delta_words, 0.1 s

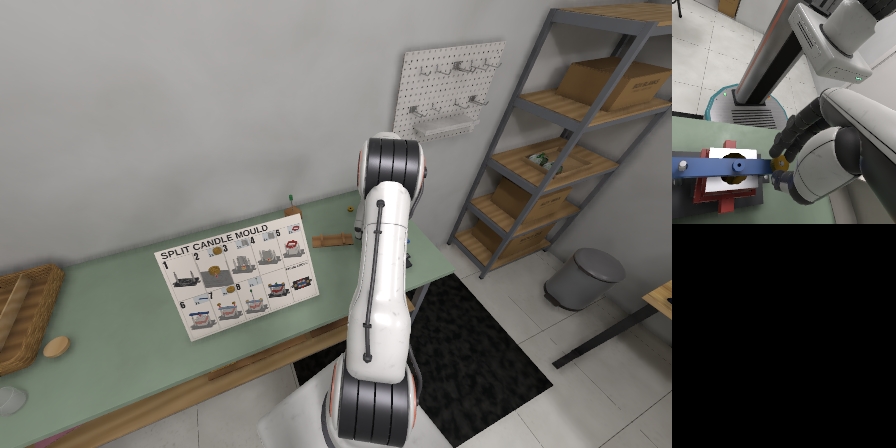R 141 708 603, 0 100 1, -10 1 -99, 15, tips 14 44 176, 34 77 177, 8 83 178, -14 60 80, -31 59 72. Base. Head -36 45. Camera 842, 0 70 71, 100 0 0

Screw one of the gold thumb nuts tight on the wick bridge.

R left 3 near 1 tipaway 1 cw 15 tipleft 1 close 14t514525493i497489496m500485493r500500500l501499500 B500500500
